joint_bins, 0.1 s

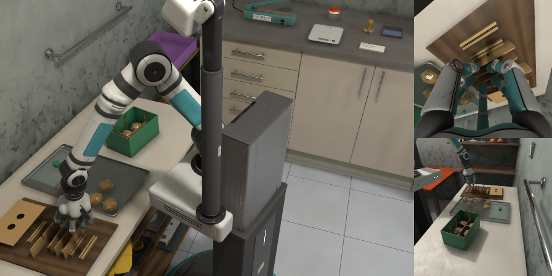R joints -54 24 122 -16 26 47, 365 370 100, 19 5 -98, 91 37 19, 33, tips 0 -24 147, 23 -7 146, 15 20 147, -15 20 147, -23 -7 146. Torso joints 648. Base. Camera -548 920 1223, 45 -65 -62, -82 -57 0

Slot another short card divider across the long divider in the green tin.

126 131 126 126 126 136 53 128 128 128 128 128 128 128 128 128 128 128 128 128 128 128 128 128 128 128
